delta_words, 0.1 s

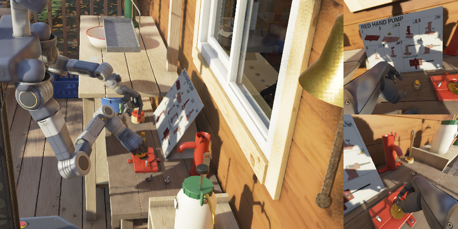R -55 1072 1697, 43 82 38, 67 0 -75, 0, tips 16 39 123, 17 55 125, 6 44 68, -10 41 60, -21 40 55. L -112 1004 1905, 19 91 -38, -89 0 -46, 16, tips 15 -25 124, 15 -69 125, 6 -44 74, -10 -40 66, -22 -39 59. Base. Camera 1132, 3 47 88, 100 -6 0

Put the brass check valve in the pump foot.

R right 1 tipaway 0t499501501i500498501m499500506r500499505l500499505 L right 0t500500500i499499500m500500500r500500500l500500499 B500500500
